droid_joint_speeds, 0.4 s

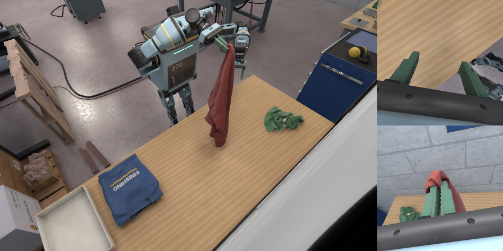R joints 138 26 -83 87 -112 74 -123, 549 -84 726, 92 16 -35, 17 -99 0, 5. L joints 87 75 -77 130 87 -69 5, 380 272 270, 27 -32 -91, -76 -65 0, 70. Torso joints 514. Base. Camera 1066 -708 1207, -48 36 -80, 63 77 -3

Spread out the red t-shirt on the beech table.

[0.01, -0.01, 0.00, -0.02, 0.00, 0.00, 0.00, 1.00, 0.00, 0.01, 0.00, 0.00, 0.00, 0.01, -0.01, 0.36, 0.000, 0.000, 0.000, 0.000]
